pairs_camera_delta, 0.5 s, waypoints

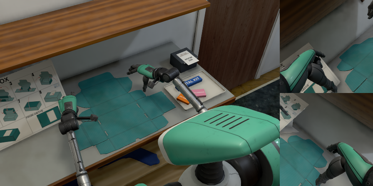R -15 -59 1455, -37 47 80, -65 -75 14, 96, tips 15 -12 123, 21 106 124, 4 106 125, -13 107 122, -28 104 102. L -306 57 1359, -12 15 98, 17 98 -13, 72, tips 15 12 123, 16 -105 124, 6 -44 74, -10 -40 66, -22 -39 60. Base. Camera 1110, -1 -71 -70

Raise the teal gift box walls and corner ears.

R: position x=+50 y=-29 z=+42 rotation rx=+8.3 ry=+1.5 rz=+4.1 index index_x=+0 index_y=+0 index_z=+0 middle middle_x=+0 middle_y=+0 middle_z=+0 ring ring_x=+0 ring_y=+0 ring_z=+0 little little_x=+0 little_y=+0 little_z=+0 | L: position x=+0 y=+0 z=+0 thumb thumb_x=+0 thumb_y=+0 thumb_z=+0 index index_x=+0 index_y=+0 index_z=+0 middle middle_x=+0 middle_y=+0 middle_z=+0 ring ring_x=+0 ring_y=+0 ring_z=+0 little little_x=+0 little_y=+0 little_z=+0 | base forward=+0 left=+0 turn_left=+0.0
